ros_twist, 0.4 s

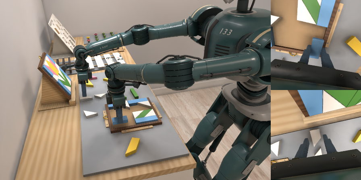R 654 -302 58, 7 0 -100, 1 -100 0, 43. L 517 -17 62, 0 0 -100, 1 100 0, 30. Base. Camera 604 845 645, -16 -87 -47, -98 21 -6

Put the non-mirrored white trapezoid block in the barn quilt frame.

right_twist: {linear: {x: 0.006, y: -0.004, z: 0.000}, angular: {x: 0.01, y: -0.01, z: -0.05}}
right_gripper: {position: 0.043}
left_twist: {linear: {x: 0.000, y: 0.000, z: 0.000}, angular: {x: 0.00, y: 0.00, z: 0.00}}
left_gripper: {position: 0.000}
cmd_vel: {linear: {x: 0.000, y: 0.000}, angular: {z: 0.000}}
